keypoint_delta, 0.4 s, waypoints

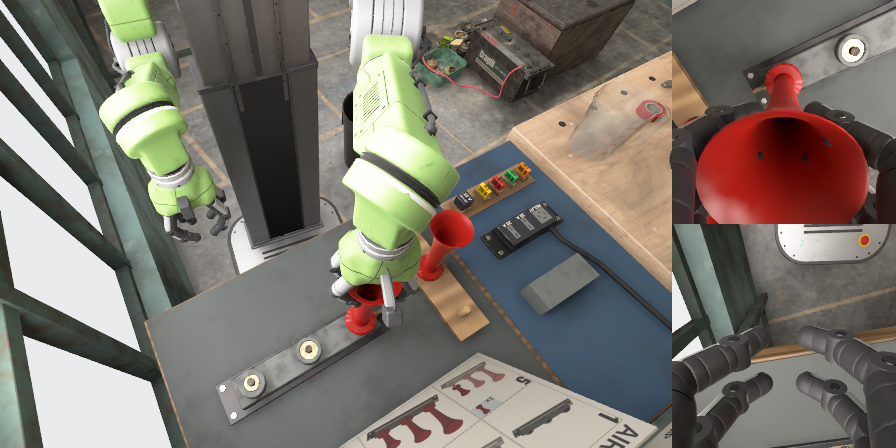R -222 594 340, 0 100 0, 93 0 36, 17, tips 18 -17 146, 18 17 146, -18 16 146, -18 -16 146. L 61 508 194, 0 100 1, -100 0 -8, 25, tips 19 20 146, 18 -21 145, -18 -22 146, -18 21 146. Base. Camera 715, 2 86 50, 100 -3 0

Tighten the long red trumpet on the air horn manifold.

R500500501505499500496499497t500501500i500500500m500500500r500500499 L501498501498500522500500477t500503500i500498501m500497500r500503500 B500500500
